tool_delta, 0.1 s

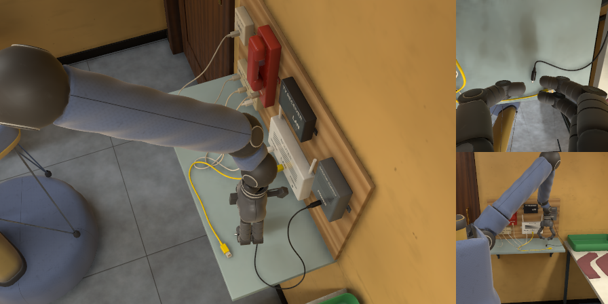R 42 1173 527, -9 100 -1, 13 0 -99, 22, tips 0 -23 158, 15 22 160, -15 21 160. Base. Camera 1238, 0 85 53, 100 0 0

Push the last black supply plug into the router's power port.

R500500502500501498499t500500500i500500500m500500500 B500500500
